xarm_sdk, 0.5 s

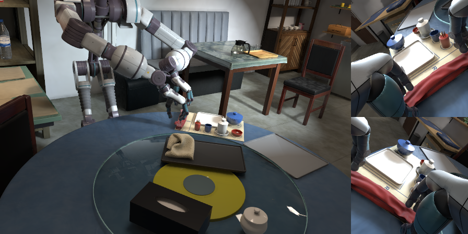R 747 213 67, -3 2 -100, 58 82 0, 38, tips 21 29 153, 30 87 155, 6 87 154. L 604 334 65, 2 -3 -100, -71 -71 0, 38, tips 21 -29 153, 30 -87 155, 6 -87 154. Base. Camera 2048 -608 794, -76 48 -43, 49 86 9
right.set_servo_cartesian([747.4, 213.5, 66.6, 179.8, -2.0, 144.8])
right.set_gripper_position(270)
right.move_thumb(20.8, 29.0, 153.3)
right.move_index(30.0, 87.2, 154.7)
right.move_middle(5.7, 87.2, 154.3)
left.set_servo_cartesian([603.8, 333.9, 65.4, 179.9, -1.9, -45.0])
left.set_gripper_position(268)
left.move_thumb(20.9, -28.9, 153.2)
left.move_index(29.6, -86.7, 154.6)
left.move_middle(6.1, -86.8, 154.3)
base.move(0.0, 0.0, 0.0)

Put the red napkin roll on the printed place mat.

right.set_servo_cartesian([747.8, 218.5, 76.4, 180.3, -2.9, 145.3])
right.set_gripper_position(493)
right.move_thumb(21.5, 12.8, 153.4)
right.move_index(30.0, 102.1, 154.7)
right.move_middle(5.7, 103.7, 154.4)
left.set_servo_cartesian([609.4, 336.2, 75.2, 179.7, -2.6, -45.7])
left.set_gripper_position(497)
left.move_thumb(21.0, -12.7, 153.2)
left.move_index(29.7, -103.6, 154.7)
left.move_middle(6.1, -103.6, 154.3)
base.move(0.1, 0.2, 0.0)
